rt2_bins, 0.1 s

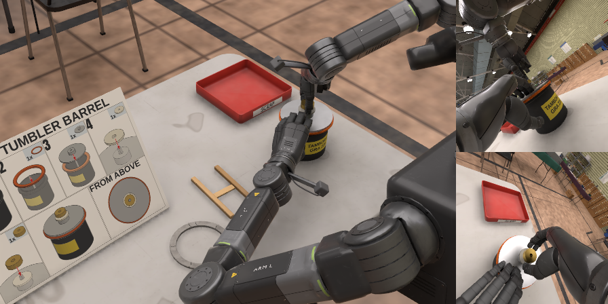R 544 -138 142, 0 0 -100, 74 -68 0, 35, tips 15 22 124, 23 72 125, 7 72 125, -10 41 57, -22 40 52. L 501 -82 84, 40 -69 -60, -28 53 -80, 61, tips 15 -9 125, 21 -85 125, 4 -85 125, -12 -85 122, -27 -87 109. Base. Camera -256 828 1062, 56 -50 -66, -66 -75 1

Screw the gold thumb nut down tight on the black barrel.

0 128 128 128 128 128 170 156 128 128 128 128 129 128 128 128 128 128 128 130 128 128 129 128 128 128 128 128 128 133 128 128 128 128 128 128 128 128 128 128 128 128 128 128 128 128 128 128
